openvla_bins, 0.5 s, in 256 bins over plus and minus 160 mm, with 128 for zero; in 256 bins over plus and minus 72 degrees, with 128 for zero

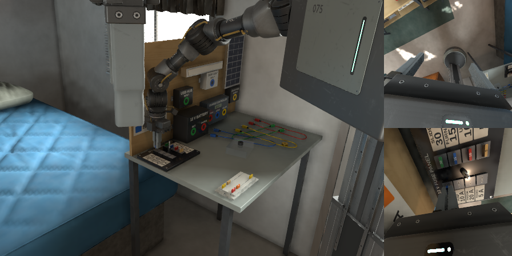R -147 70 1382, -4 92 39, 78 27 -57, 4. L -61 -37 295, -5 92 39, -25 -38 89, 110. Base. Camera 1453, 5 -92 -38

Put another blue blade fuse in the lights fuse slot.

128 133 130 128 128 128 0 128 128 128 128 128 128 255 128 128 128
